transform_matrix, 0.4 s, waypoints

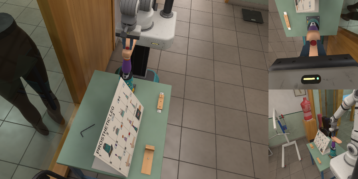R 380 -19 399, -1 0 -100, 3 -100 0, 22. Base. Camera 1109 108 1105, -56 -5 -82, -19 98 6
matrix: 0.999 0.035 -0.005 0.380 0.035 -0.999 -0.003 -0.019 -0.005 0.003 -1.000 0.399; gripper: 0.022
base: 0.000 0.000 0.000

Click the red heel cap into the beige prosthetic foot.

matrix: 0.999 0.034 -0.006 0.381 0.034 -0.999 -0.004 -0.019 -0.006 0.004 -1.000 0.405; gripper: 0.000
